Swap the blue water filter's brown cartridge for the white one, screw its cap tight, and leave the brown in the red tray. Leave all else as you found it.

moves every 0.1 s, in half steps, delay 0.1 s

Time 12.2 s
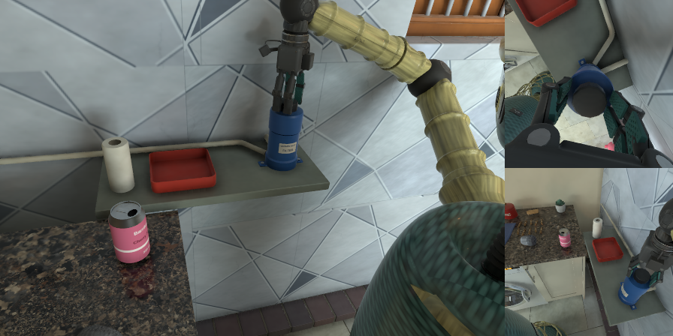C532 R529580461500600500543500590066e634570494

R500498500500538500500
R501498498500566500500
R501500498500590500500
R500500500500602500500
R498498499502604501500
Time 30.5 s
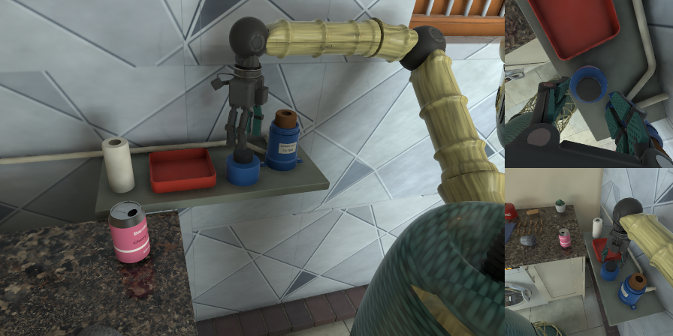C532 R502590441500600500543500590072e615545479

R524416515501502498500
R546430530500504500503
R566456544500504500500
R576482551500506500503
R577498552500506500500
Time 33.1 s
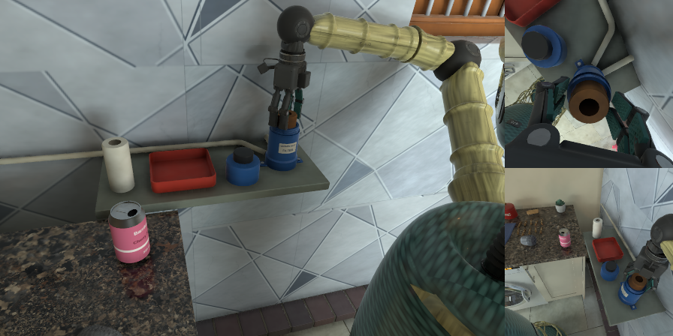C532 R529591461500600500551500586074e644555485

R501500498500500500460
R498500499500500500460
R498498499500500500460
R501500498500500500460
R501500498500500500490
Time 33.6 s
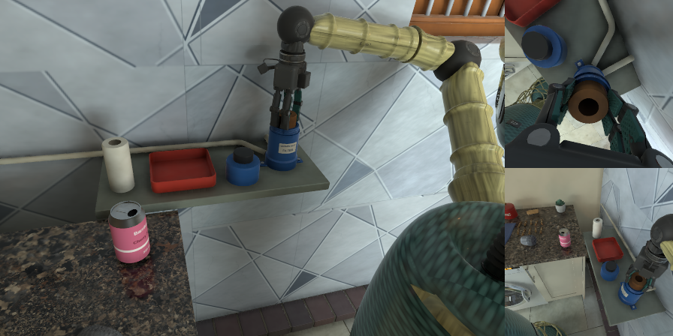C532 R529591461500600500551500586055e644555485

R500500500500500500490
R498500499500500500490
hold
hold
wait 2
R500472500
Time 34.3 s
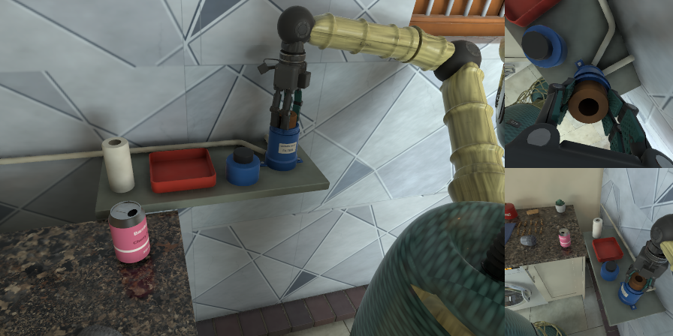C532 R529591461500600500551500586055e644555485

R500440500
R499412497
R497400496
R498394499
R492396498
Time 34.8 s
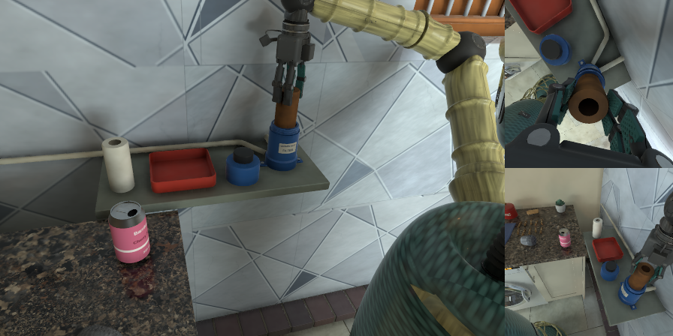C532 R529569461500600500551500586055e642547480

R466416488
R433440478
R411470469
R401490467
R398500468
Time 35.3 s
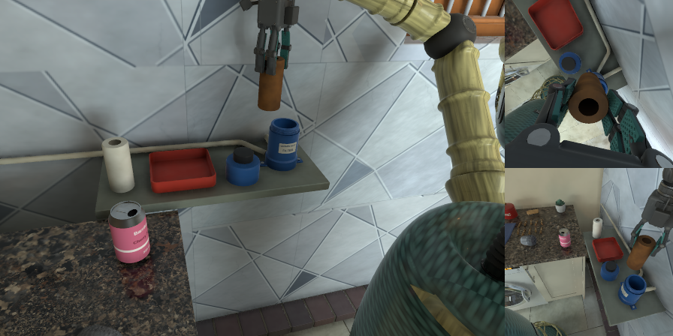C532 R511555455501600500550500586055e623537473

R396502467
R397502465
R397502465
R396502467
R396504467
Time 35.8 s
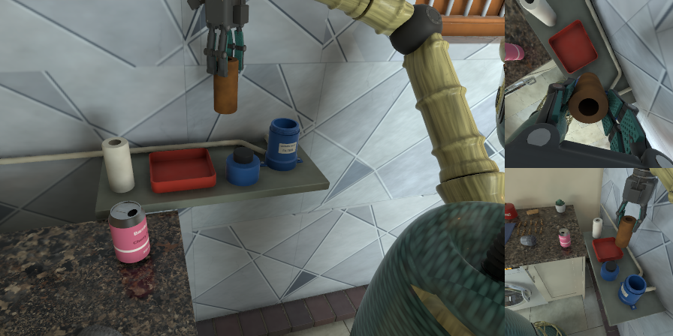C532 R483555446501600500551500586055e596533465

R401514467
R411528469e421504465
R435560479
R466588488
R489604499
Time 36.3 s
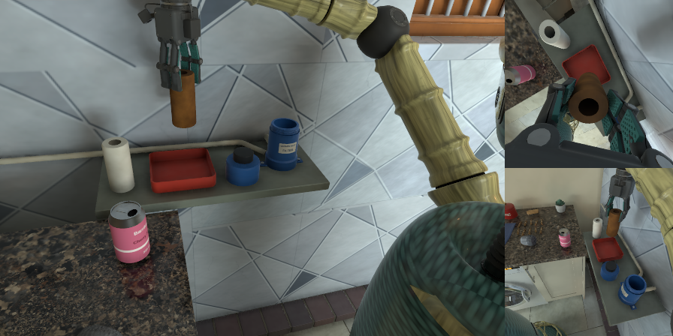C532 R463567439501600500551499586055e578536460

R499602502
R501584498
R501560498
R501530498
hold
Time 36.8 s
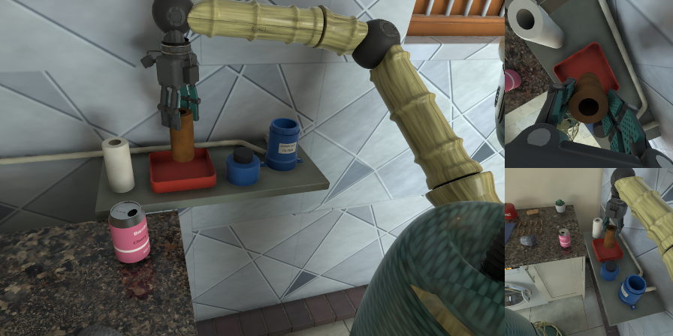C532 R463586439500600500551500586055e579543466

hold
R500498500
R500502500
R500520500
R500538500e503508508
R500542500e503508508
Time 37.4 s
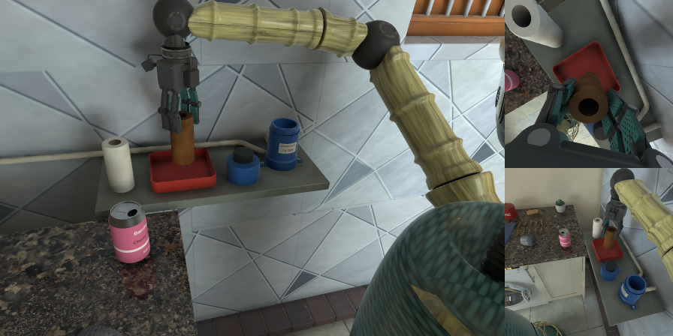C532 R463588439500600500551500586055e579544467

R500536500
R501528498
R501522498
R500512500
hold
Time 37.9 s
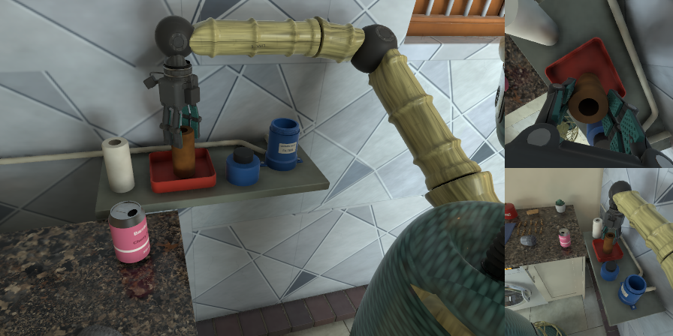C532 R463598440500600500551500586055e579546469

hold
R500502500500500500524
hold
hold
hold
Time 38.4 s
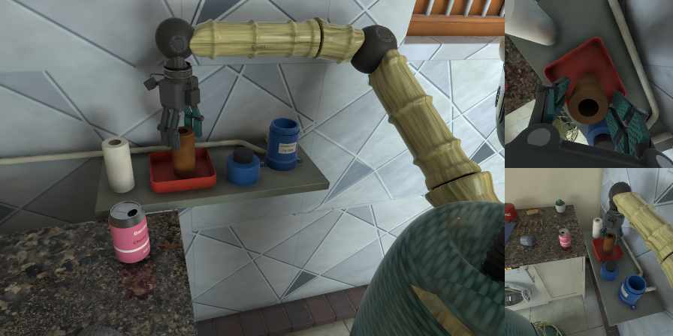C532 R463598440500600500551500586079e579547469

R499484497500500500504
R499456497
R490430493500500500508
R474416486
R447432471502500501504
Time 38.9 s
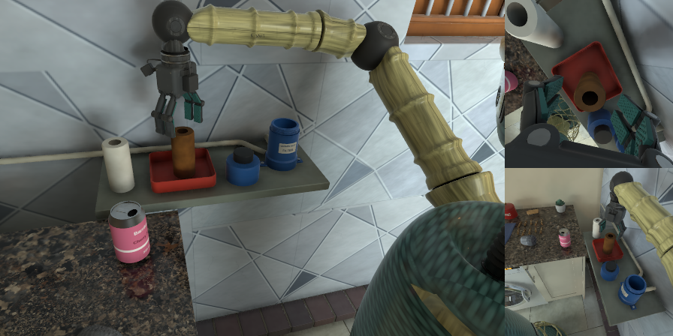C532 R462587439500600500551500586091e579544467

R419472456
R403502448500498500504
R399512446e404512431
R413510450502500501500
R431506459
